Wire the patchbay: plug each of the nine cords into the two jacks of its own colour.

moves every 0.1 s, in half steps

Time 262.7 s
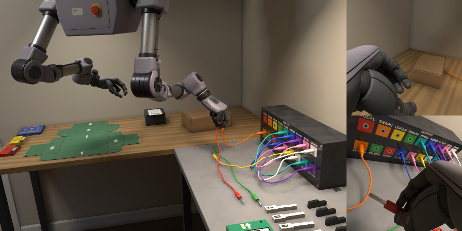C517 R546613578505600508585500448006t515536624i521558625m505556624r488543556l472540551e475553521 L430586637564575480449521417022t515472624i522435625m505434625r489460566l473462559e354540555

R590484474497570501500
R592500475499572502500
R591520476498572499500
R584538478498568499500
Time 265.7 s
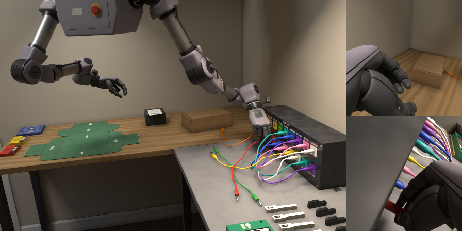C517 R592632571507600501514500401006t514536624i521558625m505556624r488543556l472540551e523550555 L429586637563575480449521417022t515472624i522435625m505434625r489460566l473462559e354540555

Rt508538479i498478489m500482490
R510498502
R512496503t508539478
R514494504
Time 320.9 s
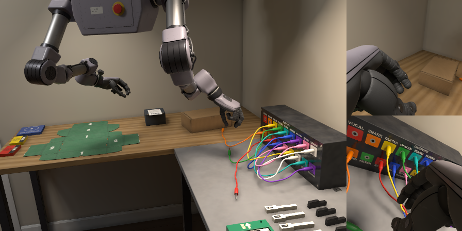C517 R554608560504600508597498477023t515528624i522565625m505565625r489540566l473537559e500528492 L434586637566575491463521410022t515472624i522435625m505434625r489460566l473462559e372540543

B507506528
B503502512
hold
hold
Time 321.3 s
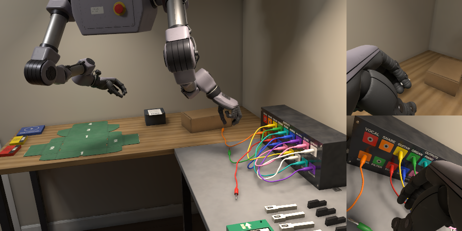C517 R553607567503600508598498482023t515528624i522565625m505565625r489540566l473537559e503528497 L429586638566575494468521408022t515472624i522435625m505434625r489460566l473462559e372540541

hold
hold
hold
hold
R500502500
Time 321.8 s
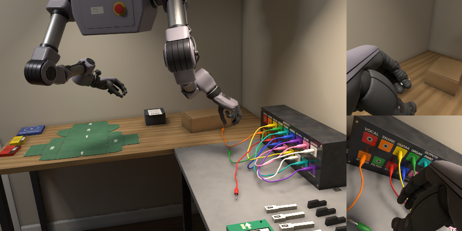C517 R553608567503600508598498482023t515528624i522565625m505565625r489540566l473537559e503527497 L429586638566575494468521408022t515472624i522435625m505434625r489460566l473462559e373540541

R500506500
R502526501
R500552503
R499580502
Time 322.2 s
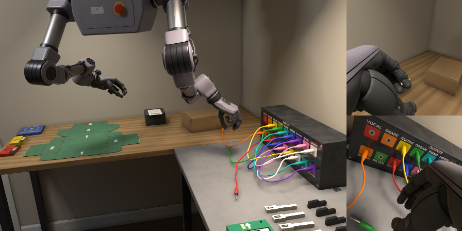C517 R553615568503600508598498482023t515528624i522565625m505565625r489540566l473537559e502530499 L429586638566575494468521408022t515472624i522435625m505434625r489460566l473462559e373540541

R499594502
R500588500
R500574500
R500550500
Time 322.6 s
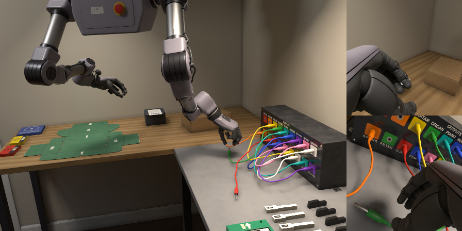C517 R553632568503600508598498482023t515528624i522565625m505565625r489540566l473537559e500538507 L429586638566575494468521408022t515472624i522435625m505434625r489460566l473462559e373540541

R500530500
R501514498
hold
hold
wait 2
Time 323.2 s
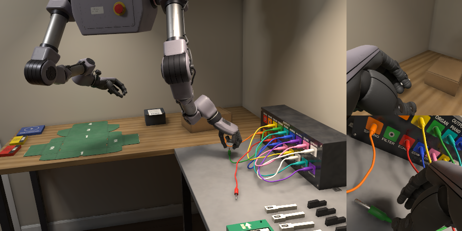C517 R553635568503600508598498482023t515528624i522565625m505565625r489540566l473537559e500539509 L429586638566575494468521408022t515472624i522435625m505434625r489460566l473462559e373540541

R501508506
R501520513
R503532520
R503536520500502500500
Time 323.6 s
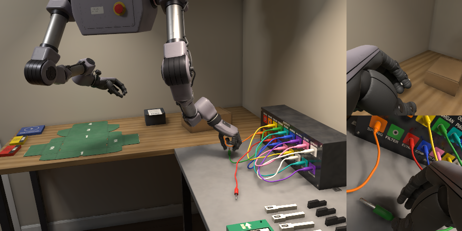C517 R554639570503600508598498482023t515528624i522565625m505565625r489540566l473537559e500542512 L429586638566575494468521408022t515472624i522435625m505434625r489460566l473462559e373540541

R502536514
R500530507
R499522502
R500516500
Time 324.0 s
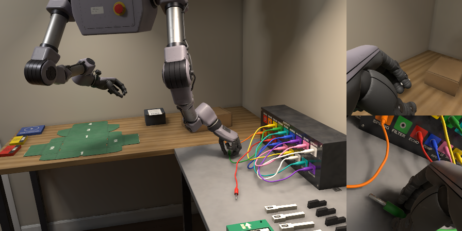C517 R554645572503600508598498482023t515528624i522565625m505565625r489540566l473537559e500545517 L429586638566575494468521408022t515472624i522435625m505434625r489460566l473462559e373540541

hold
Rt500501500
Rt500503500i500497500m500497500
Rt500505500i500495500m500496500
